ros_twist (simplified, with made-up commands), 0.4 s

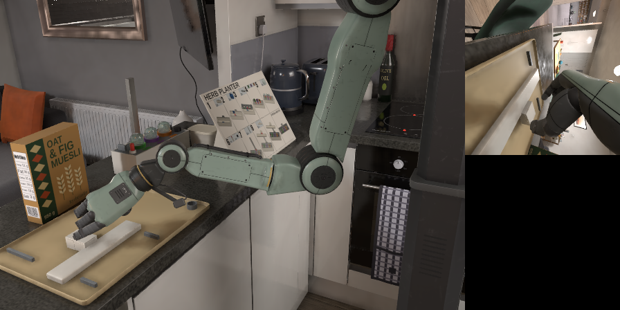R 597 361 70, 76 1 -64, 0 100 0, 37, tips 20 17 148, 20 95 150, 8 52 89, -14 48 79. Base. Camera -173 976 603, 48 -80 -37, -86 -50 -4

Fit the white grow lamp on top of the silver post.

twist: {linear: {x: 0.043, y: 0.000, z: -0.072}, angular: {x: 0.00, y: 0.00, z: 0.02}}
gripper: {position: 0.037}
thumb: {thumb_x: 0.000, thumb_y: 0.000, thumb_z: 0.000}
index: {index_x: 0.000, index_y: 0.000, index_z: 0.000}
middle: {middle_x: 0.000, middle_y: 0.000, middle_z: 0.000}
ring: {ring_x: 0.000, ring_y: 0.000, ring_z: 0.000}
cmd_vel: {linear: {x: 0.000, y: 0.000}, angular: {z: 0.000}}
